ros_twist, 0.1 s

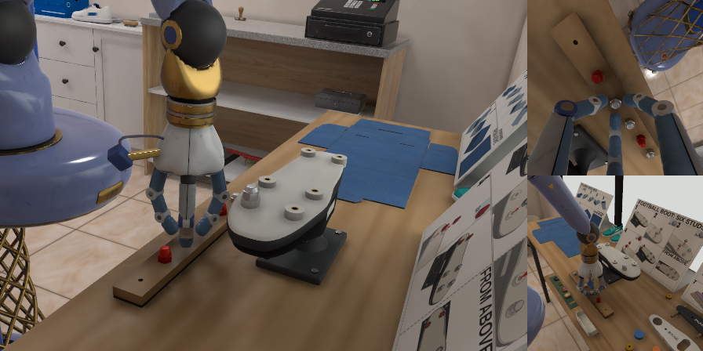R 407 -28 37, -1 0 -100, -50 87 1, 26, tips 0 -20 146, 19 11 146, -19 11 147. Base. Camera 703 -518 356, -34 86 -38, 91 40 8

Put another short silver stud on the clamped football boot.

twist: {linear: {x: 0.006, y: -0.002, z: -0.023}, angular: {x: 0.00, y: 0.00, z: 0.00}}
gripper: {position: 0.027}
thumb: {thumb_x: 0.000, thumb_y: 0.000, thumb_z: 0.000}
index: {index_x: 0.000, index_y: 0.000, index_z: 0.000}
middle: {middle_x: 0.000, middle_y: 0.000, middle_z: 0.000}
cmd_vel: {linear: {x: 0.000, y: 0.000}, angular: {z: 0.00}}
